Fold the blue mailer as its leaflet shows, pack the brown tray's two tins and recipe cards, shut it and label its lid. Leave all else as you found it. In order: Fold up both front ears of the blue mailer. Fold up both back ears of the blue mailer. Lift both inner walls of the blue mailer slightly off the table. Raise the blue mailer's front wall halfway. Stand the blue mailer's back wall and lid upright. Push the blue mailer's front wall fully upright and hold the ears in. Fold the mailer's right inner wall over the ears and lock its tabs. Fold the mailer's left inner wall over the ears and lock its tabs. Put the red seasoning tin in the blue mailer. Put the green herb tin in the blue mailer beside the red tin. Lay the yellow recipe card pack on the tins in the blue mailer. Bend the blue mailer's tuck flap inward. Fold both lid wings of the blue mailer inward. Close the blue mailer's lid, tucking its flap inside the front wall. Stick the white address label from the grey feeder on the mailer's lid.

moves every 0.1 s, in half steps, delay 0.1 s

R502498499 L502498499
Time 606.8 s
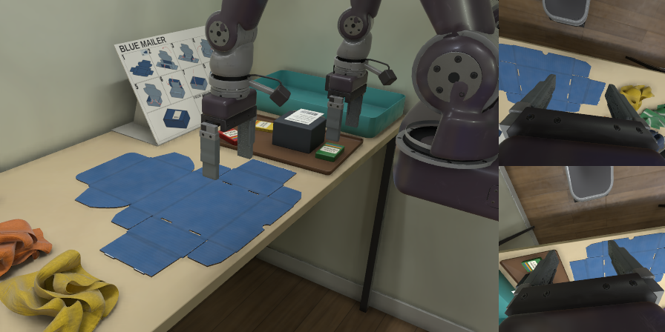C525 R556602507501600500447500415094e577478500 L495597451500600501446500416094e526480431

B502505499
B508517498
B515530496
B519538495
R489500492 B518537495
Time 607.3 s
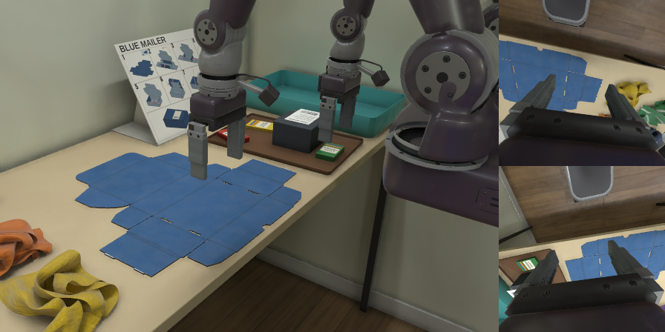C525 R550602503500600500446500416094e571478496 L488596448499600501445500416094e520480428

B513528496
B506513498
hold
hold
hold
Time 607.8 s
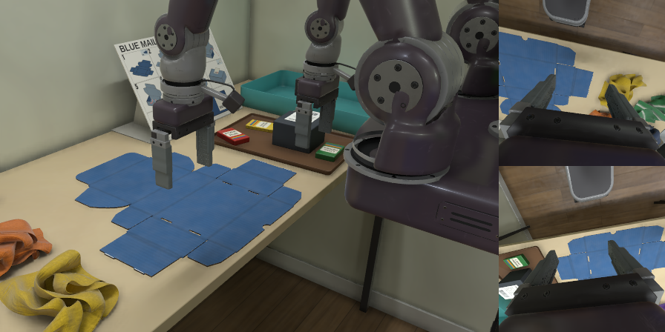C525 R540602498501600500445500416094e561478490 L478596443500600501445500417094e509479422

hold
hold
hold
hold
hold
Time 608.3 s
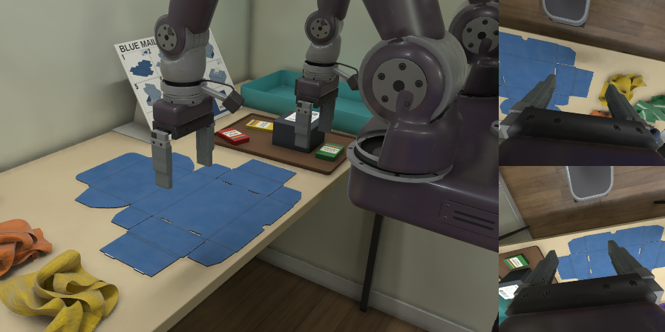C525 R539602497501600500445500416094e560479490 L477597442500600501445501417094e509480422

hold
R501512515499474498487 L504516498499526498487
R498528530496446497474 L503532496500554496474
R498534539496436497500 L501538497500564496500
R499532541497436499487 L503538496498566496487
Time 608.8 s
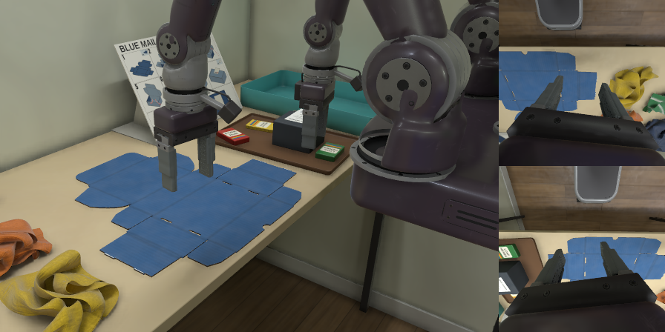C525 R540605501502600499462499407068e558481494 L478600442501600500430501429068e507482423

R503532539497436499500 L506538495498566496500
R503532537499436498487 L506536495500564496487
R503532537499436498500 L504536495500564496500
R500530538497436499487 L503538494498564496487
R501530540497436499500 L503538494499564498500
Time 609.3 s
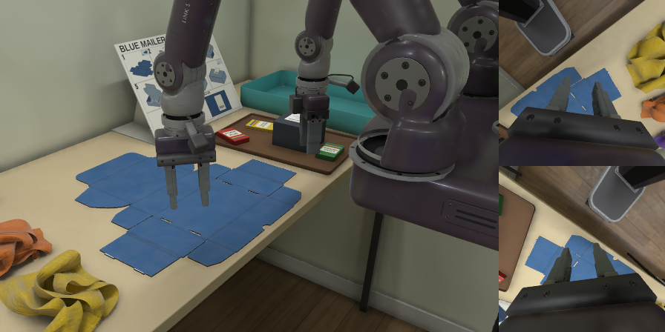C525 R540615512505600497526495404030e554490503 L479612441505600497401504488030e501490427

R501532540499436498487 L504538495501564497487
R502532538499436498500 L503536496500564496500
R502532538499436498491 L503536494498564496490
R499532537499436498500 L503538494498564496500
R498536535499440498495 L503542496498560496495
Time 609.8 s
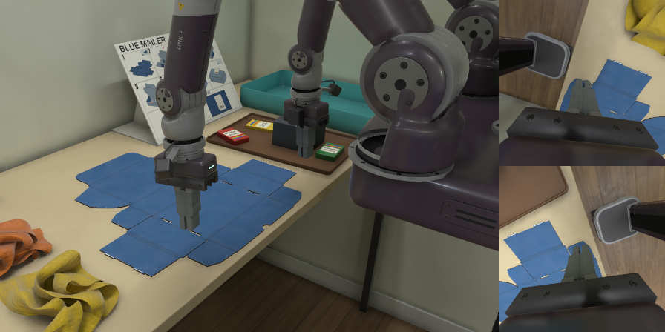C525 R539623522508600497572492431004e551499512 L479621440505600493409508541003e496499431

R497544524503458494500 L500548500496542500500
R497554515510478493500 L499556503490524507500
R495562507513490491500 L498564505488510511500
R494562501516496492500 L498564505488502511500
R496546497 L499546503492498506500
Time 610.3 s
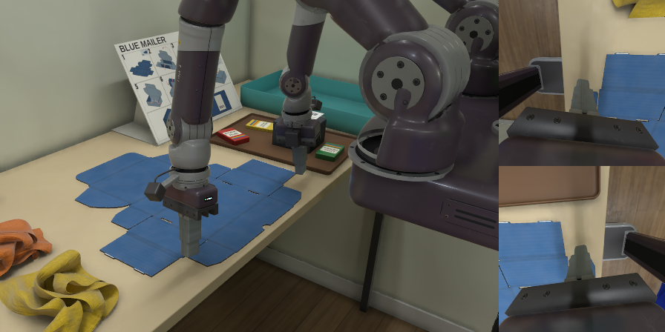C525 R538636528515599504590488459000e546513515 L479636441500599485428511569000e494512437

R498528496506502499500 L501526502497498504500
R499518498 L504516498
R501514497 L502514499
R501508497 L502508499
hold
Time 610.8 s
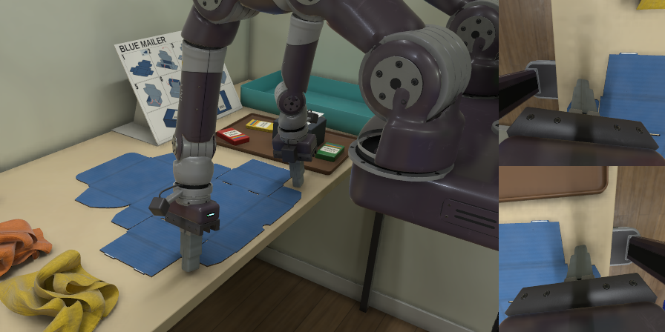C525 R537645528517598509590488458000e543522513 L479645441498598481427512568000e495521440

hold
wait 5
L498502505
L498506513
L496506514
hold
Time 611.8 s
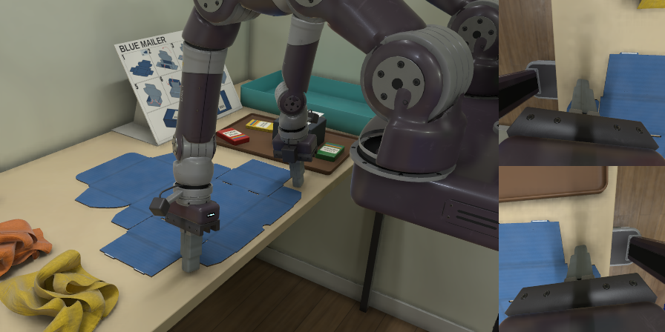C525 R537645528517598510590489458000e543522513 L479645441498598480427512567000e495522441

hold
R495502487 L501504520
R489502474 L507500526
R490502476 L512500519
R495500482 L509500509
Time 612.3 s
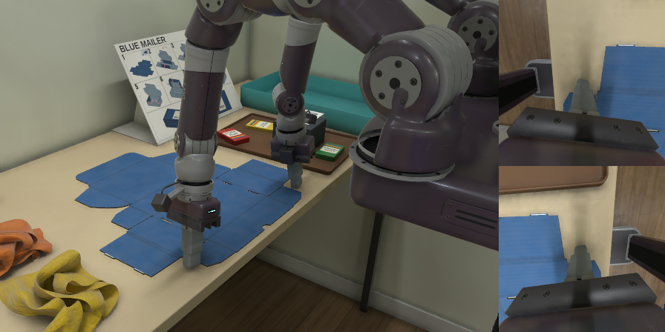C525 R536645526517598510590489458000e542522511 L479645445498598480427512568000e496522443

L506496503
R499494489 L506492503
R499484489 L506484503
R497476490 L507476505
R494472489 L508470507
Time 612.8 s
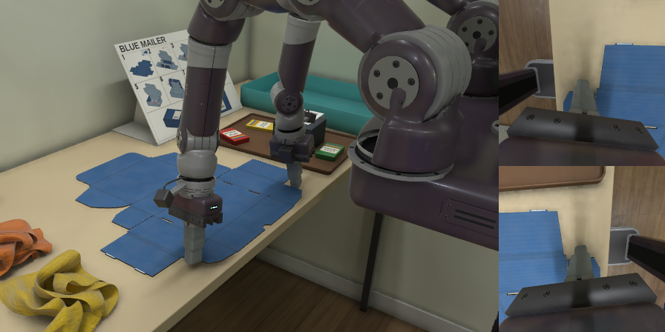C525 R535643524518598511590488458000e541521509 L480643445497598480427512568000e497521443

R494472489 L506472508
R503484501492500506500 L498486496507502496500
R511502512487500509500 L492502484511502492500
R512524514485500510500 L492524484515500490500
R508540507485500510500 L498540492515498490500
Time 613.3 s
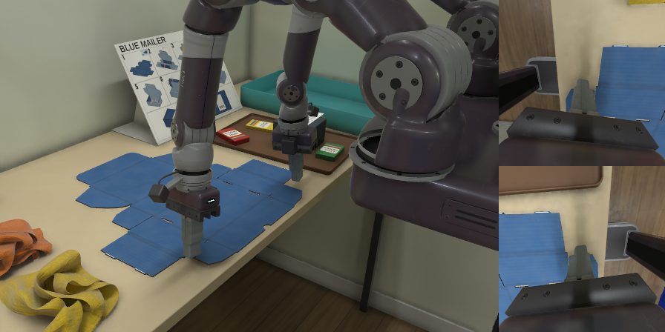C525 R536640525514599505590489459000e543516512 L479640444500599485428511569000e495516441

R496530493 L507530505510500493500
R490508481 L515508515
R492496481 L514496513
R496490488 L510490506
R493482488 L509482509
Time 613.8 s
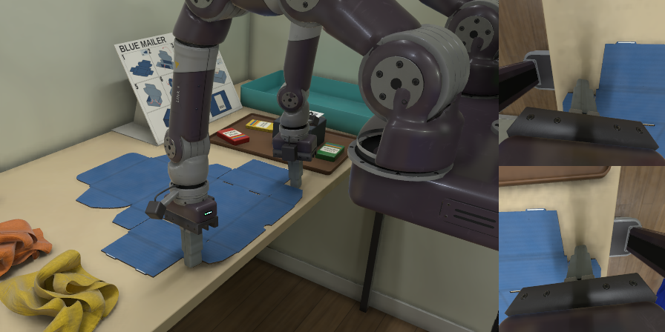C525 R535645524511599500591490459000e543520515 L480645445504599490428510569000e492520440

R493474486496500502500 L511474512
R489466479 L515466519
R484466474 L517466523
R488480477 L515480519
hold
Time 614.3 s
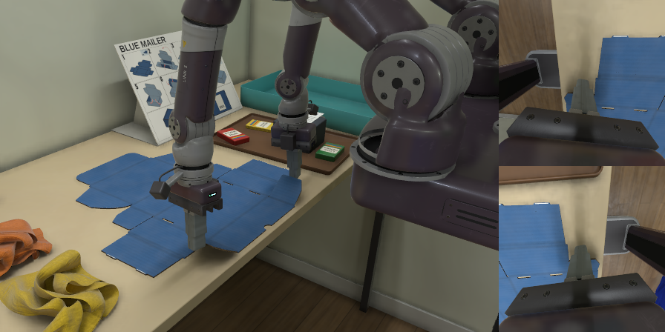C525 R534637522511599500591490459000e543513513 L481637447503599490429510569000e495513440

hold
hold
R485494476 L517492523
R473480458 L529480539
R463482443 L539484552
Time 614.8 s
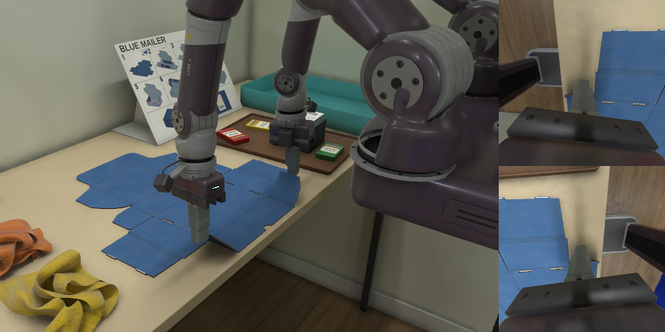C525 R532634519511599500591490459000e543511511 L483633451504599490429510569000e496511441

R462490441495500503500 L540490556504500498500
R460502442489500508500 L540500558511498494500
R464516440482500514500 L540516556519500488500
R469534449479500516500 L536534547521500484500
R474546459479500516500 L529546539521500484500
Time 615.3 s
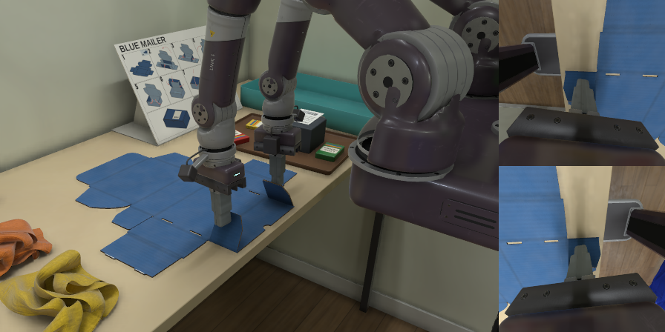C525 R522635504505600491591492460000e538510502 L494635465509600499429508570000e503511448

R482546474483500511500 L518546526517500489500
R490536485489500508500 L510538515512500493500
R496520493 L505522504
R502502499 L502502499
R507478505505500497500 L498478492495500503500
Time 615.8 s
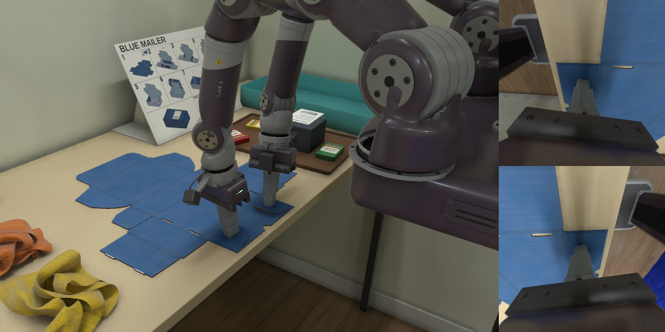C525 R518644499498598481592495460000e538521503 L497644470516598509429505571000e502521449

R512452514511500492500 L492450484488500507500
R517436523517500489500 L484436474483500511500
R524434528518500486500 L480434466482500514500
R531440538518500486500 L475440457481500512500
R530448552517500489500 L464450453483500511500
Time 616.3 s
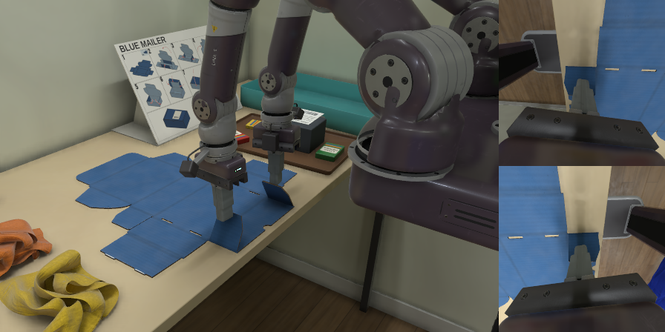C525 R522630505506600493591492460000e538508501 L493630465508600498429508570000e504509448

R505466574511502494500 L433468467491500509500
R475484594507502501500 L403484488497498506500
R456500602506508503500 L389500504499492507500
R446508599507514505500 L389510513502484508500
R440516592508522507500 L392518518503476510500
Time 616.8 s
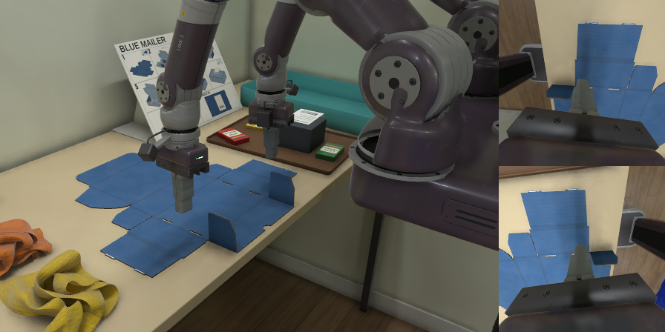C525 R518625527507600500589494455000e542506509 L471625461502600493426506567000e498506442

R437522587509528509500 L393522525506472511500
R437524587509532509500 L395526528507470512500
R438526584509530509500 L397528527505470513500
R444536570512522505500 L412536526499476514500
R454546554516516501500 L432546525494484514500
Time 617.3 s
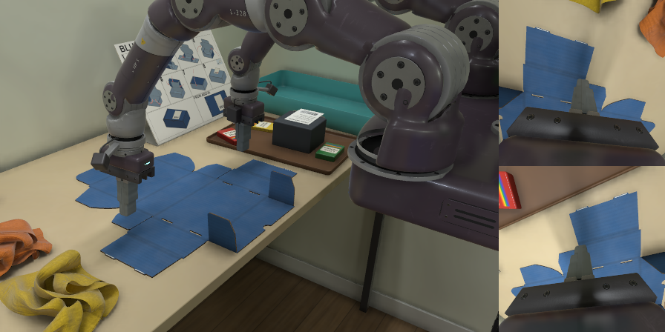C525 R500632550501600506575503434000e540523519 L443632469495600497411497546000e488524441

R466550534518508495500 L456550519490492516500
R478550518517502493500 L473550512490498515500
R490540507 L487540505491500509500
R499526503 L497528499
R502512499 L501512497
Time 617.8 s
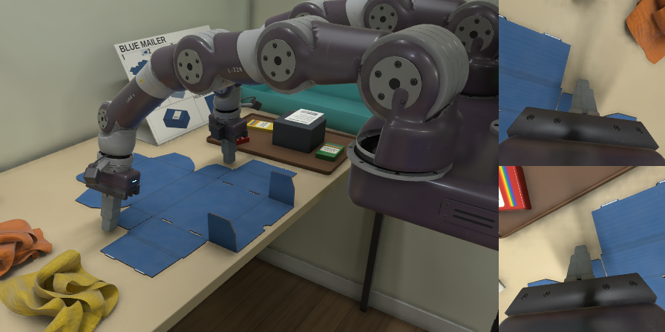C525 R493645556506599516572507431000e537545517 L434645473487598488410493542000e488549444

R504504498503500501500
L501506497501500502500
hold
hold
R497502490 L508502507
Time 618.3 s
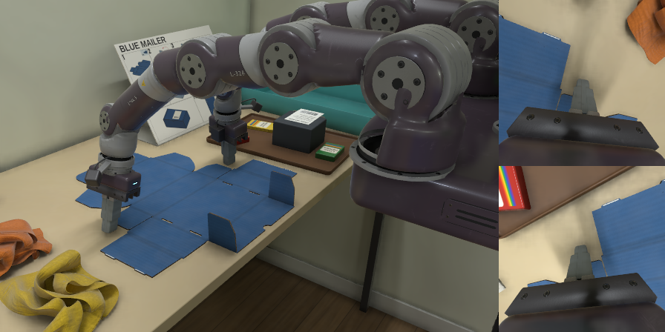C525 R493645556505598517572509431000e537547517 L434645473486598489410492542000e488550444

R492502481 L515500515
R492502480 L516500514
R496500484 L514498509
R499498489 L506496503
R499494489 L504492500
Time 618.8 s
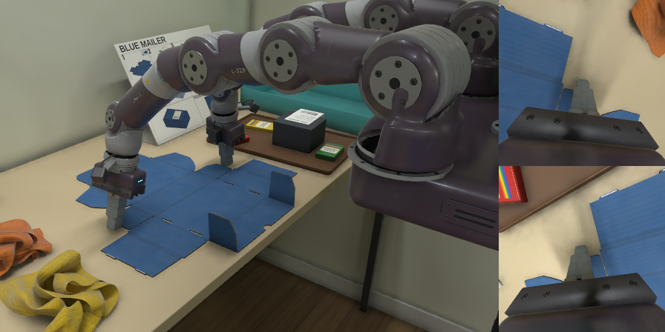C525 R492645554506598518572508431000e536546516 L436645475486598488410492542000e489549445

R494484485 L503482496
R491474482 L502474495
R490468481 L501468497
R491470482496500502500 L502470499
R500484496493500504500 L497482490506500495500
